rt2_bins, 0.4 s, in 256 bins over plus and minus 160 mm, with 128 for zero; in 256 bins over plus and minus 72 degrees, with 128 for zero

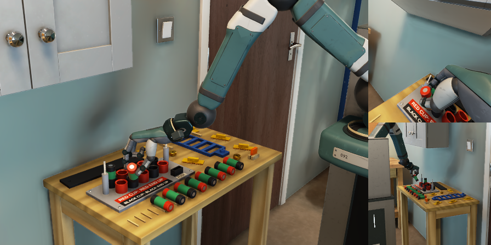R 425 -479 104, 40 -13 -91, 25 -94 25, 11, tips 15 28 124, 16 64 125, 6 44 63. Base. Camera 1113 300 628, -70 -61 -35, -66 75 2

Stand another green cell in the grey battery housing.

0 123 98 129 151 96 93 255 128 128 128 128 128 128 128 128 128 128 128 128
